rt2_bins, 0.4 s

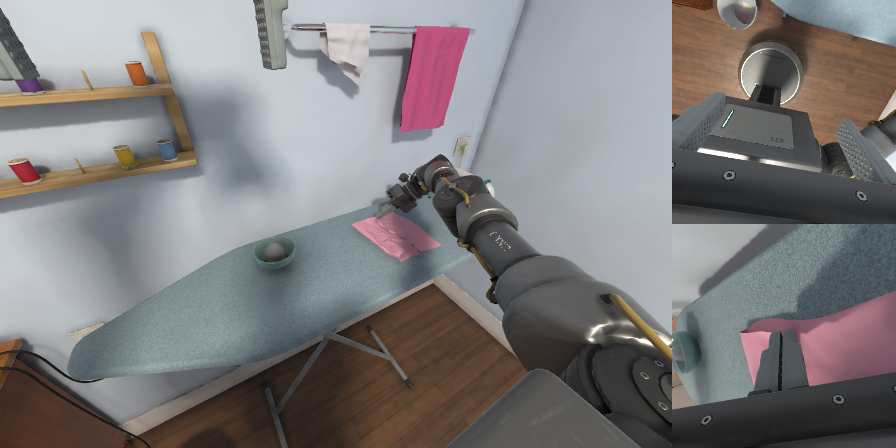R 694 -528 907, 37 61 -70, 4 -76 -65, 1. L 314 -41 1390, 0 0 -100, 0 -100 0, 110. Camera 127 -43 1391, 71 -39 -58, -48 -88 0

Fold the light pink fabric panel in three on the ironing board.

0 127 127 127 132 129 129 221 128 128 128 128 128 128 0
